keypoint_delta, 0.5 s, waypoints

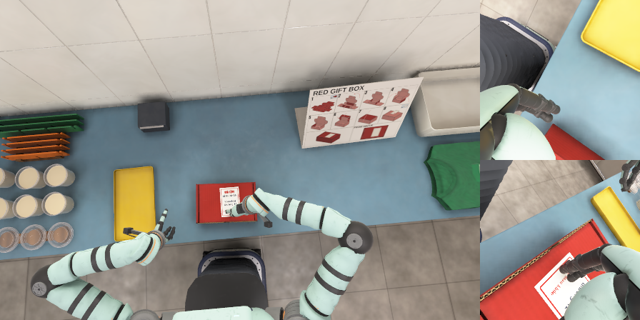R 6 1084 39, 18 98 8, -96 19 -21, 81, tips 13 -10 103, 18 89 104, 4 90 105. L -261 1015 1, 17 60 78, -2 -79 61, 81, tips 12 10 103, 18 -89 104, 3 -89 105. Base. Camera 1990, 0 98 21, 100 0 0

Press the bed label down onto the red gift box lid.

R473504499502500499502501499t500500500i500500500m500501500 L499500499500500501500500501t500500500i500501500m500500500 B500500500
